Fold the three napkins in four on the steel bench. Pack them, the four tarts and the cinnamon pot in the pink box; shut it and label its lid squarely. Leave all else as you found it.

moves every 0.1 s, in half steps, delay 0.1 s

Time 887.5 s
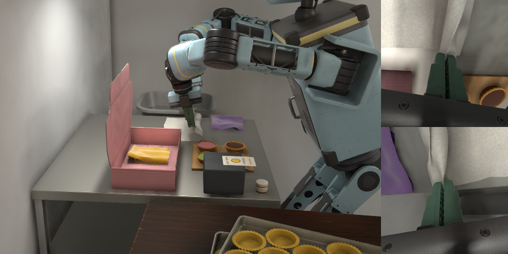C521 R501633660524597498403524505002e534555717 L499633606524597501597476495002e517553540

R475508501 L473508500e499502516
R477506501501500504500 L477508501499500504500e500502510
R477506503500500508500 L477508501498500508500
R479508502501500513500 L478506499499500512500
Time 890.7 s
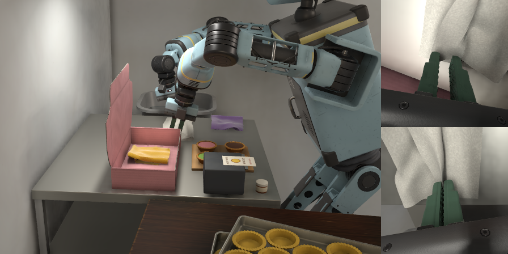C521 R486642660525597497403525502008e528562708 L484643607478598503598522499021e517550542

R492498500501500504522 L489500502500502490508
R492496498 L489500502500500490500
R492496500499498504508 L490500500500500490507
R492496500499500504500 L492500500498500491500
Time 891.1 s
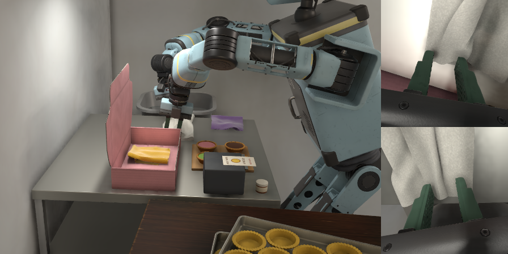C521 R485642660523597498403523502037e528562708 L482643607485599503599515499035e517552542

R492496500501500504500e500488498 L494498501500500492500
R492494500501500506500 L498496502500500492500
R494490499500500508500 L500494498500500492500
R494486501500500508500 L500490500499500494500
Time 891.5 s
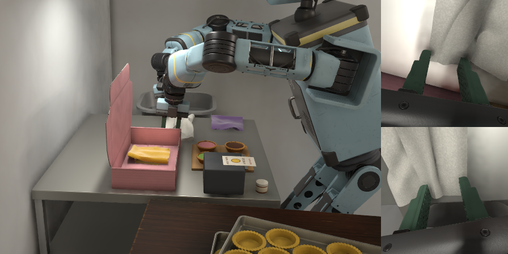C521 R483641661519598498402519502038e528560708 L481643607491600502600509498036e516554542

R494482501500500508503 L500486500499500494503
R494482501500500510500 L500482500499500494500
R496482501500500510500 L500482500
R498484500502500511500 L502482500501500496500
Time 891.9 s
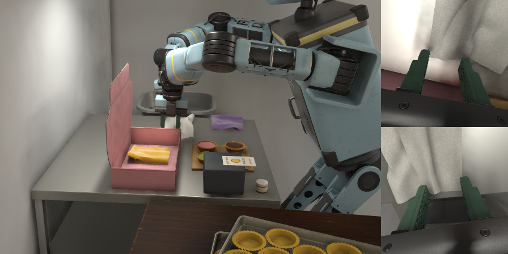C521 R482637661512599498401512501041e529558710 L481639607496600502600504498039e516554542

R500484498502500511500 L504480499501500496500
R504484501500500510500 L506478499499500496500e502486500
R506486501500500510497 L506478499499500496500e503480505
R506488501500500510500 L506482501e502488500
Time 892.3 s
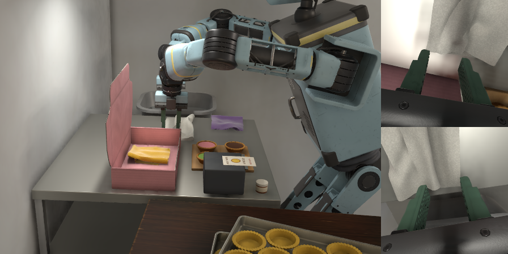C521 R482634661504600498400504502041e531555713 L482635607499600502600501498039e516552542

R506490499501500506500 L504486501
hold
R500498498500500502500
L500500500
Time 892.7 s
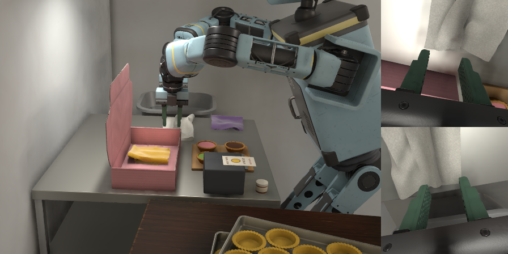C521 R483632660500600499400500501038e533553715 L483633607499600502600501498039e517550541

hold
hold
hold
R508504500 L506504501500500498504
R518510500500502500497 L511508505500500498510
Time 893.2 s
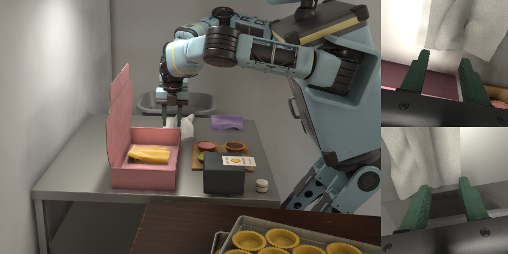C521 R484632660500600499400500501038e533553715 L483633607500600502600500498043e517550541

R527514500 L517512508498502500500
R531516501502502500500e505498507 L519516508498504500506
R533518499502502500500e507492508 L519518508
R533518499 L519518506500502500505
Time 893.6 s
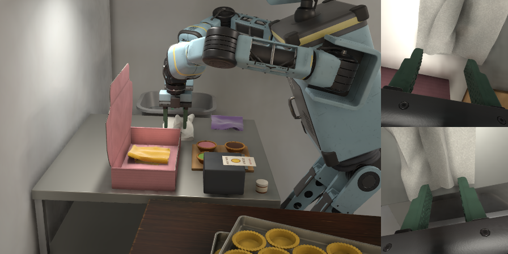C521 R489635660499600499400499503035e534553717 L487636608501600501600499497055e517551542

R529518498500502500500 L517518506
R527522500500504500496 L517522506500502500506
R520518500 L511518506
R513518499 L505516503
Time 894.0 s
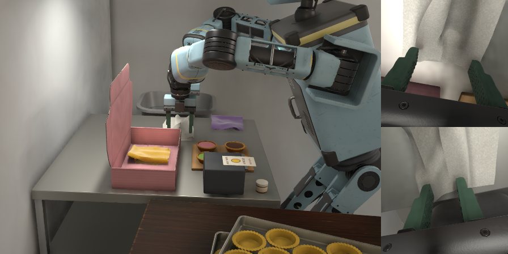C521 R496640660499600500400499505031e535553719 L490640610500600501600500495066e516553543

R506518499 L504516501498500500500
R502518500 L500518500
R500518500 L500518500
R500518500 L500518500e499506504
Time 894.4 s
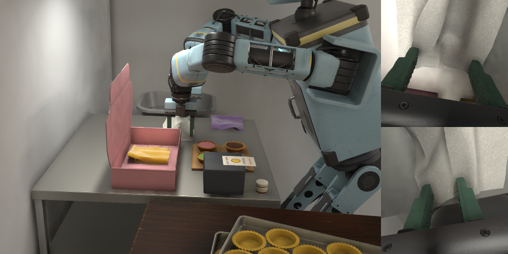C521 R497644660499600499400499505031e535555719 L491644610501600500600499495066e516555544

R500514500 L500514500e499504504
R500510500 L500508500e500502502
L500506500e500502500
R500506502500500500506 L500506500500500500503e500502500
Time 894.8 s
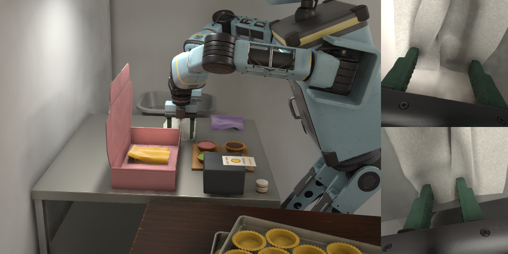C521 R497645660499600500400499505031e534556718 L491645610500600500600500495066e516556545

Le500502500
R498506500500500498506 L498506500500500500503
R496506501
R496506501500500500506 L498506500500500500503
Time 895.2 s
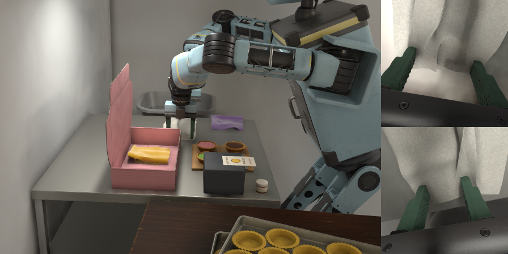C521 R496645660499600500400499505042e534556718 L491645610500600500600500495072e516556545

R494506501500500500500 L496506499
R494506501500500498506 L496506499500500500503
R492506500 L494506499
R492506500500500500506 L494506499500500500503
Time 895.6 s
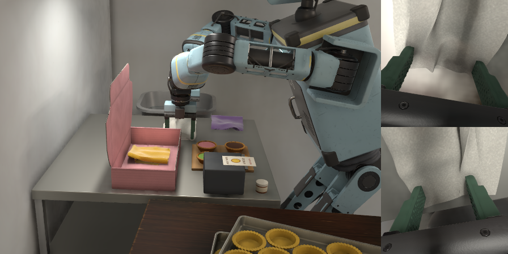C521 R495645660500600500400500505054e534557717 L490645610500600500600500495077e516556545

R491506502 L494506499
R491506502500500500506 L494506499500500500503
R489506502 L494506501
R490506500500500500506 L496506501500500500503
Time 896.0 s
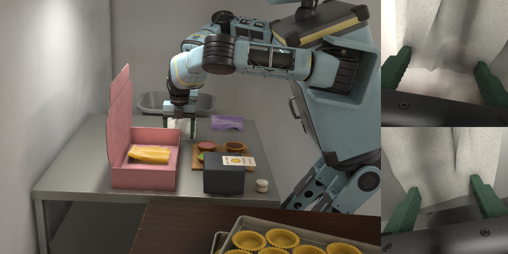C521 R493645660500600500400500505065e533557717 L489645610500600501600500495083e516556545

R492506500 L496506499
R492506500500498500506 L496506499500500500503
R490506500 L494506499
R490506500500500500506 L494506501500500500503
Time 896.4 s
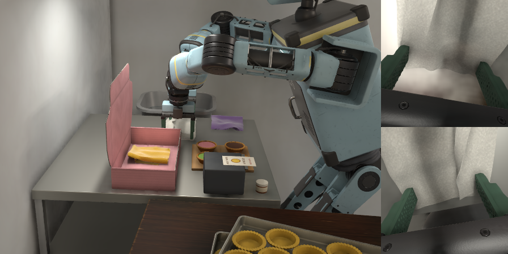C521 R491645660500600500400500505077e533557716 L488645610500600500600500495088e516557545

R489506502
R489506502500500502505 L496506499500500500503
R490506500500500502500 L494506499
R492506500500500502506 L496506499500500500503
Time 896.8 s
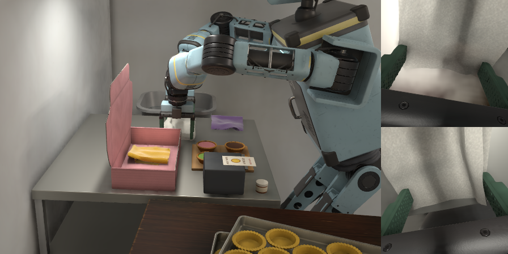C521 R490645660500600500400500505089e532558715 L487645610500600501600500495094e516557546

R492506500 L496506499
R494506501500500502505 L496506499500500500503
R494506501
hold
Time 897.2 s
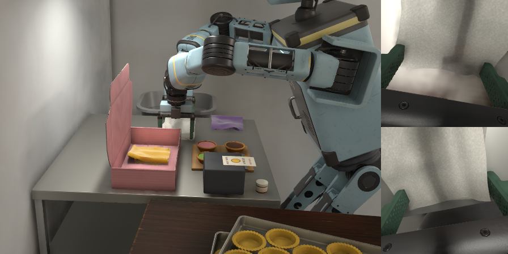C521 R488645660500600500400500505100e532558715 L487645610500600501600500495099e516557546

L498506500
R498504500
R498500500 L498502500
R498494500e500488498 L498496500
R498486500 L500486500
R498478500 L500478500
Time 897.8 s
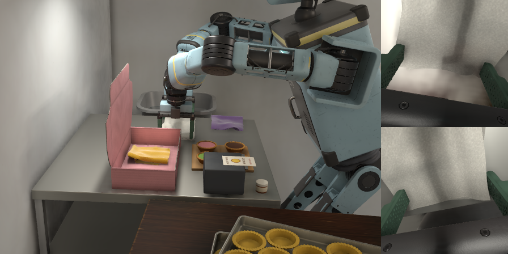C521 R488644660500600500400500505100e532556715 L486645610500600500600500495100e516556546

R500476500500500500500 L500476500
R500474500 L500474500
R500474500 L500474500
R500472500 L500472500e503482497
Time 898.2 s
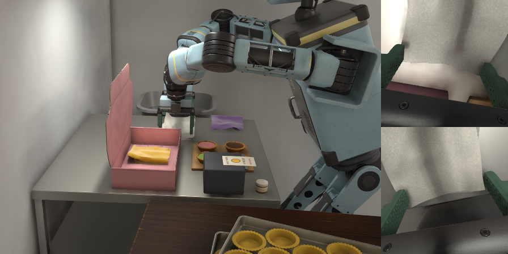C521 R488639660500600500400500505100e533554716 L486639610500600501600500495100e516553544

R500476500 L502478500e502484500
R500484500 L502484500e502486500
R500492500 L500492500
hold
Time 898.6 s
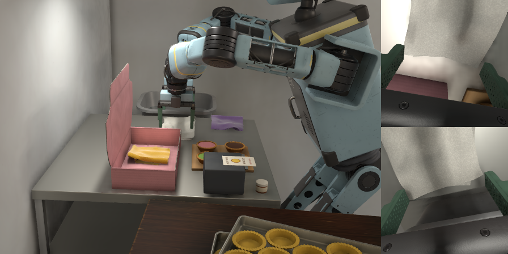C521 R488635660500600500400500505100e533553716 L487635610500600500600500495100e517551544

hold
L500500500
R500502500500498500495 L500500500500500500495
R496500499500492500500 L504500501500494500500
R493500496498486500491 L510500502502488500493
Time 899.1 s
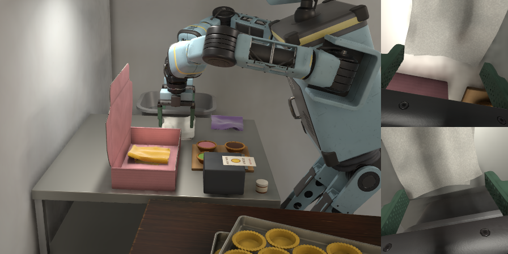C521 R488634660500600500400500504098e534552716 L487634610500600500600500495096e517551544

R491500496498482500500 L513498505502482500500
R489500494498476498495 L515498505502476500494
R487498493498472498500e492502488 L517498506502474500500
R486500491496470499494e492502488 L519500508504472501494
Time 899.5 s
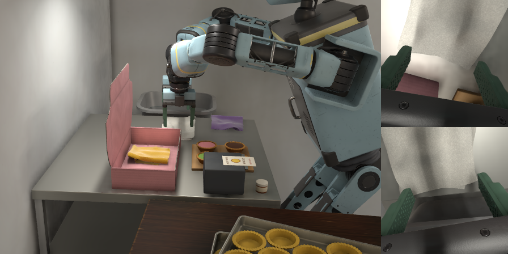C521 R486634659501600499400500491084e533554715 L489634611500600502600500509083e517549544

R486500491496466499500e492504488 L518500510504468501500
R486500489497464497494 L519500508504466501495
R484500488496464499500 L520498511504466501500
R487500487496464499494 L518500510504466501494e505480505
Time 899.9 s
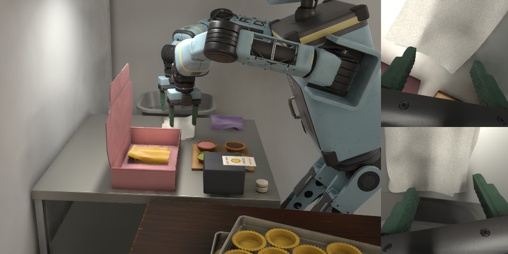C521 R483634657503600496406501466072e531554713 L493634613498600504595500531072e517547543

R488500487496466499500 L518500512503466503500e504484511
R488500487496466499495 L515498514502466502494e504486511
R490500488498466500500 L512498513502468500500e503488513
R493500486498468498500 L510500512504468501500
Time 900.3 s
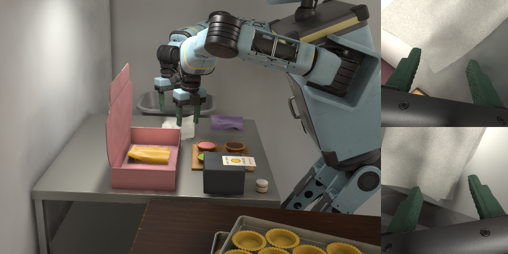C521 R480634654505600494420500440061e529557709 L497633616495600506582501557060e519543546

R493500486498470498500 L509500514504470501500
R495502485498470498497 L507500516502470502500
R496502481498470498500 L506502518500468502500
R496502479498468498500 L506504520502466502497
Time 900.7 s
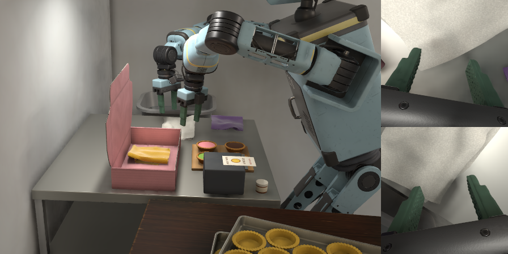C521 R478634651508600495436501423058e527559705 L499634619492600506566501575060e519541550

R497504477498466498500e490502473 L505504524502466502500e507492532
R495504474500466500500 L503504525502466502500e506490536
R495504474500468500500 L505504526502466502500
R495508474498468498497 L507506526502466502497
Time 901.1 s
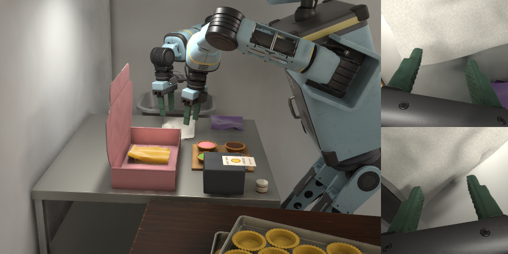C521 R477634646510599496455501411058e525559701 L500634623490599505548501588057e520540555

R495504474498468498500 L504504528502468502500
R497506475500470498500 L503506525500470500500
R497506477500474498500 L505506524500470500500
R497506477498476498497 L503504523502472502500
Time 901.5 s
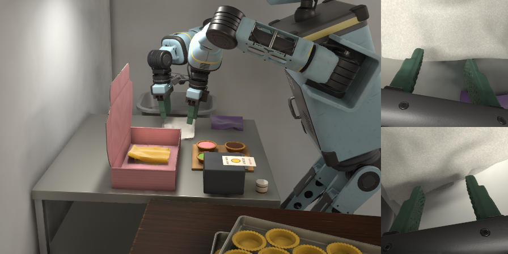C521 R477636640513599498480501402055e522563693 L501636630488599502522501598054e521541564

R498504479498480500500 L502504519502478502500
R500504482500482500500 L502504517500482502496e497516512
R499504487500486500500 L501504513500486500500
R498502489500490498500 L500502510502490500500
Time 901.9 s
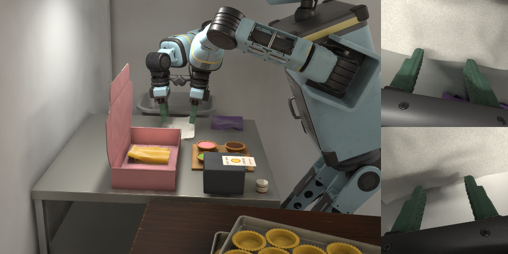C521 R476637637513599499493500400052e521564690 L502636633486599501507500600051e522542567

R499500496
R500500498500498500500 L502500502500498500500
hold
hold
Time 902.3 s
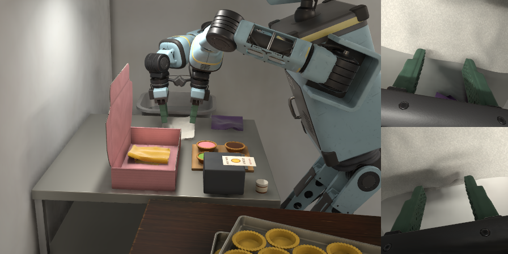C521 R476637635514599500498501400052e521564688 L502637635486599501502500600050e522543568

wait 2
R500506500 L500508500
R498514500e499502496 L500516500e497520497
R498522500e499506494 L500522500e491528494
R496522499e501508496 L498522498e495530497
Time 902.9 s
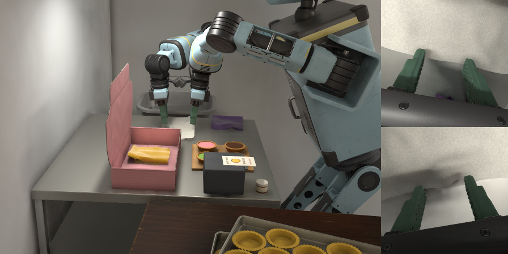C521 R476639635514599500498501400052e521565688 L502638635486599500502500600050e521545568

R498522502 L498522500
R500522502 L500522500
R500518500 L502518500
R498514500500500500497 L500514500
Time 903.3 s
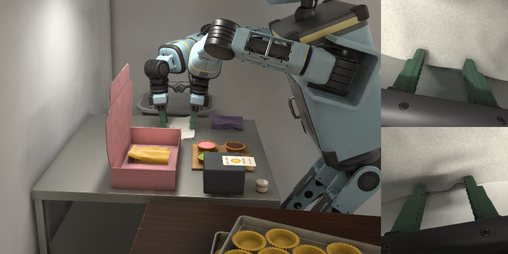C521 R475644635514599500498501400052e521568686 L502644634487599500502500600050e520550568

R500512500 L500512500
R500510500 L500508500
L500506500
hold
